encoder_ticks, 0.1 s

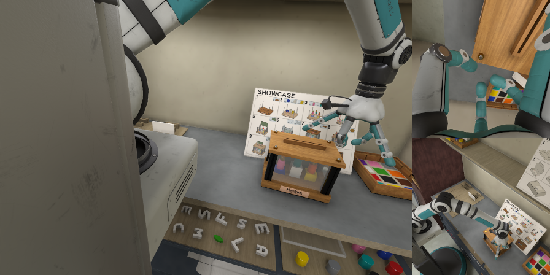R joints 50 43 80 0 57 -8, 465 -486 226, 0 0 -100, 74 -67 0, 30, tips 0 -23 133, 113 -37 129, 14 18 133, -13 18 133, -113 -36 129. Torso joints 824. Base. Camera -133 -192 486, 86 20 -46, 25 -97 6
2620,2535,2956,2050,2698,1952,30,0,-23,133,113,-37,129,14,18,133,-13,18,133,-113,-36,129,824,0,0,2048

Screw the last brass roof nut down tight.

2620,2541,2957,2050,2692,1690,30,0,-23,133,113,-37,129,14,19,133,-14,18,133,-113,-37,129,824,0,0,2048
